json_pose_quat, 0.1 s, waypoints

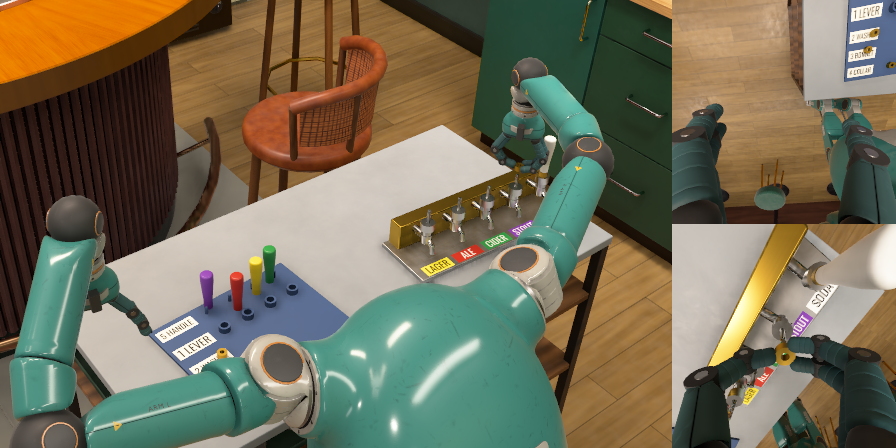R 519 -606 151, -4 -4 -100, -76 -65 6, 11, tips 0 -16 129, 12 11 130, -12 13 131. L 276 421 307, -1 -1 -100, 0 -100 1, 126, tips 0 75 145, 12 -74 147, -12 -74 147. Base. Camera -745 634 1335, 67 -41 -62, -50 -87 4
{"right": {"position": [0.519, -0.606, 0.151], "rotation": [0.026, 0.907, -0.420, -0.012], "gripper": 0.011, "thumb": [0.000, -0.016, 0.129], "index": [0.012, 0.011, 0.130], "middle": [-0.012, 0.013, 0.131]}, "left": {"position": [0.276, 0.421, 0.307], "rotation": [0.004, 1.000, 0.001, -0.003], "gripper": 0.126, "thumb": [0.000, 0.075, 0.145], "index": [0.012, -0.074, 0.147], "middle": [-0.012, -0.074, 0.147]}, "base": [0.000, 0.000, 0.000]}

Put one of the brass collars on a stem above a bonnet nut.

{"right": {"position": [0.520, -0.608, 0.147], "gripper": 0.000, "thumb": [0.000, -0.013, 0.128], "index": [0.012, 0.009, 0.129], "middle": [-0.012, 0.007, 0.128]}, "left": {"position": [0.277, 0.421, 0.308], "rotation": [0.000, 1.000, 0.000, 0.000]}}
